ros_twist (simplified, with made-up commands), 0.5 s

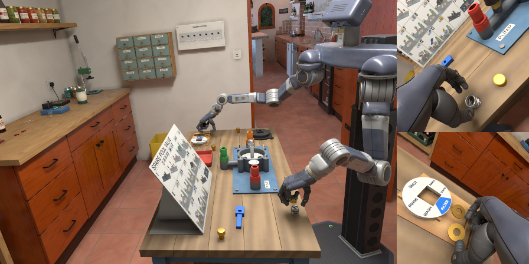R 539 -599 22, 2 5 -100, 92 -38 0, 27, tips 16 18 106, 16 76 107, 6 44 74, -10 40 66, -22 39 60. L 448 285 44, 1 0 -100, -82 57 -1, 38, tips 15 -21 124, 24 -73 126, 6 -73 126, -10 -40 66, -22 -39 59. Base. Camera 923 1073 659, -18 -92 -34, -97 23 -10

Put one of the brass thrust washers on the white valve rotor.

right_twist: {linear: {x: 0.001, y: 0.003, z: -0.039}, angular: {x: 0.00, y: 0.00, z: 0.00}}
right_gripper: {position: 0.028}
right_thumb: {thumb_x: 0.000, thumb_y: 0.000, thumb_z: 0.000}
right_index: {index_x: 0.000, index_y: 0.000, index_z: 0.000}
right_middle: {middle_x: 0.000, middle_y: 0.000, middle_z: 0.000}
right_ring: {ring_x: 0.000, ring_y: 0.000, ring_z: 0.000}
right_little: {little_x: 0.000, little_y: 0.000, little_z: 0.000}
left_twist: {linear: {x: 0.000, y: 0.000, z: 0.000}, angular: {x: 0.00, y: 0.00, z: 0.00}}
left_gripper: {position: 0.038}
left_thumb: {thumb_x: 0.000, thumb_y: 0.000, thumb_z: 0.000}
left_index: {index_x: 0.000, index_y: 0.000, index_z: 0.000}
left_middle: {middle_x: 0.000, middle_y: 0.000, middle_z: 0.000}
left_ring: {ring_x: 0.000, ring_y: 0.000, ring_z: 0.000}
left_little: {little_x: 0.000, little_y: 0.000, little_z: 0.000}
cmd_vel: {linear: {x: 0.000, y: 0.000}, angular: {z: 0.000}}
